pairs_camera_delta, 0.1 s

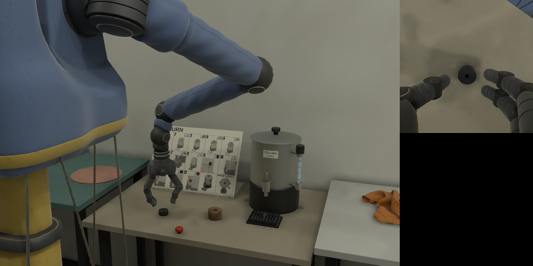R -145 265 1788, 2 96 26, -100 5 -9, 53, tips 0 -38 176, 15 37 178, -15 36 178. Base. Camera 779, -1 -97 -26

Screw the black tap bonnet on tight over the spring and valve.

position x=+1 y=+6 z=+8 rotation rx=+0.5 ry=-0.5 rz=-0.1 grip=+1 thumb thumb_x=+0 thumb_y=+0 thumb_z=+0 index index_x=+0 index_y=+0 index_z=+0 middle middle_x=+0 middle_y=+0 middle_z=+0
